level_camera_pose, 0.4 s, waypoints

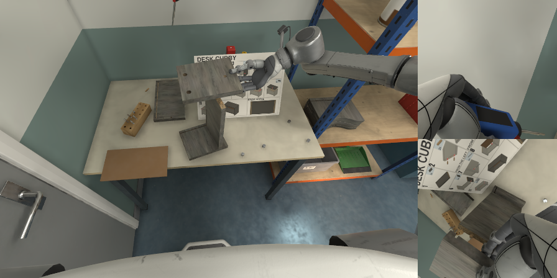R 77 412 527, -98 -4 -17, -5 100 7, 11, tips 16 35 134, 25 62 136, 5 62 135, -12 61 131. L -85 188 673, -62 75 22, -12 18 -98, 35, tips 14 -24 133, 23 -75 136, 7 -75 136, -12 -67 131. Base. Head -5 56. Camera 1569, 0 83 56, 100 0 0
R519603382402496483495600507011t500500500i500500500m500500500r500500500 L479547418438575522488518402035t500500500i500500500m500500500r500500500 B500500500 E500500

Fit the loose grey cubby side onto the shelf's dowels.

R511607383406493468492600501000t506555464i493462478m500485493r500494498 L479547418438575522488518402021t504442468i499536484m499521492r500506498
